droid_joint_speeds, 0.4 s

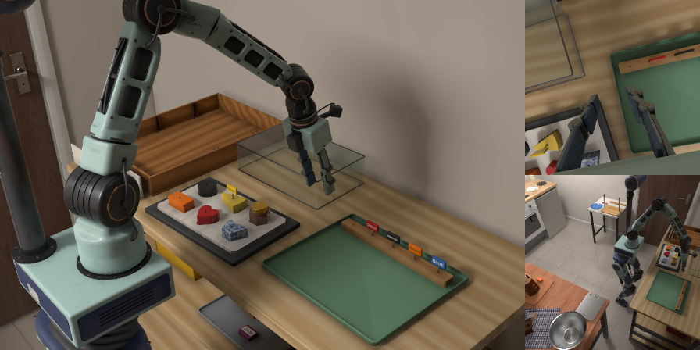R joints -15 25 -27 109 23 36 -26, 551 -57 149, 25 0 -97, 1 -100 0, 50. Torso joints 396. Base. Camera -410 -1037 947, 55 68 -49, 76 -65 -5

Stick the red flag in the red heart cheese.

[0.52, 0.34, 0.11, -0.49, 0.16, 0.21, -0.36, 0.64, 0.000, 0.000, 0.000, 0.000]
